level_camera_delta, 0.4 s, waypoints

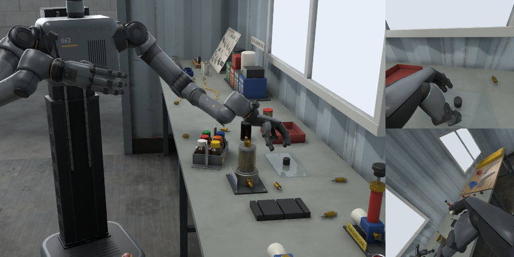R -228 289 1305, 81 22 55, 55 7 -83, 96, tips 17 -13 122, 29 106 123, 6 107 125, -18 107 121. L 316 616 1594, 33 83 -45, -81 0 -58, 58, tips 16 -9 124, 27 -84 125, 6 -84 125, -13 -40 66. Base. Camera 692, 0 33 94, 100 0 0

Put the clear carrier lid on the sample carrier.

R500500500 L509505505500495500500t500500500i500500500m500500500r500500500 B500500500
